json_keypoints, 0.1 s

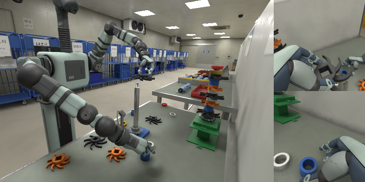R 680 -143 62, -1 62 -78, 100 0 -2, 48, tips 13 -1 105, 13 84 105, 5 36 62, -9 34 55. L 584 45 338, -7 -62 -78, -99 10 1, 24, tips 13 -14 105, 13 -64 105, 5 -37 53, -9 -36 47. Base. Camera 858 -573 437, -43 86 -27, 89 46 4
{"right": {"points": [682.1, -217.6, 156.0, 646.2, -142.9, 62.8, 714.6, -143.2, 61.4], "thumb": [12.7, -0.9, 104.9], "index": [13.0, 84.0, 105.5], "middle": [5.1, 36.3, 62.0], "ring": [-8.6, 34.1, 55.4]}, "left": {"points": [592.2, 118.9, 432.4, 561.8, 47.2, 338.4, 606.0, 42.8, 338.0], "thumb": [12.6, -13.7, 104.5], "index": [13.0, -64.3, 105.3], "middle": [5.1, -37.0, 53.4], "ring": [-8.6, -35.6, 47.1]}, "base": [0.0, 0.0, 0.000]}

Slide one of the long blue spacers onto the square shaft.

{"right": {"points": [684.6, -207.1, 138.9, 655.7, -132.3, 45.5, 710.9, -132.7, 44.4], "thumb": [12.7, 9.1, 104.9], "index": [13.0, 74.0, 105.5], "middle": [5.2, 36.6, 61.6], "ring": [-8.6, 33.7, 54.7]}, "left": {"points": [580.2, 88.7, 428.8, 557.1, 16.4, 334.7, 586.8, 13.4, 334.5], "thumb": [13.2, -30.2, 101.5], "index": [14.3, -48.6, 102.3], "middle": [5.1, -37.0, 54.1], "ring": [-8.5, -35.3, 47.8]}}
